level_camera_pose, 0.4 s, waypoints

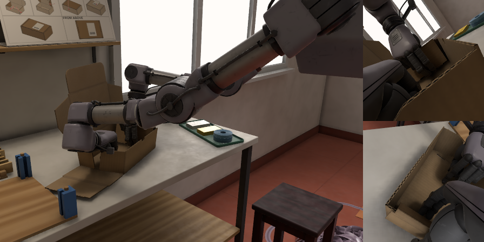R -141 439 1148, 13 95 30, -37 32 -87, 41, tips 15 22 124, 23 76 125, 5 80 126, -11 40 65, -27 38 59. L -211 460 1020, 11 90 43, -22 44 -87, 0, tips 21 -44 80, 21 -51 126, 5 -43 74, -11 -40 66, -27 -37 60. Base. Camera 472, 1 31 95, 100 -3 0
R465610537513595530463532413041t500500500i500500500m500500500r500500500l500500500 L447615505511590543478544413000t500500500i500500500m500500500r500500500l500500500 B500500500

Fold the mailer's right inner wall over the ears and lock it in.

R466611538513594530463533413038t500504500i500500501m500499499r500500501 L448619504510591541478542412000i499507497l500500501
